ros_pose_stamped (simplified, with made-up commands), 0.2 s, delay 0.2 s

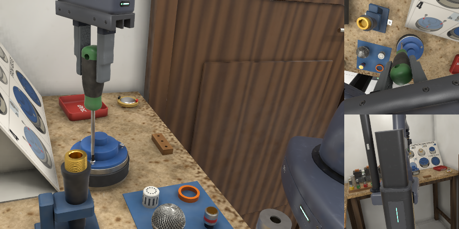R 519 7 223, 1 0 -100, 84 -55 1, 33. Camera 401 495 392, -1 -91 -42, -99 -3 11
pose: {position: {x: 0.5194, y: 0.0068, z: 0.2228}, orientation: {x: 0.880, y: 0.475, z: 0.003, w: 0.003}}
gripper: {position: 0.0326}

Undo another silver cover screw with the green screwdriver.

pose: {position: {x: 0.5157, y: 0.0057, z: 0.2203}, orientation: {x: 0.571, y: 0.821, z: -0.003, w: 0.002}}
gripper: {position: 0.0234}
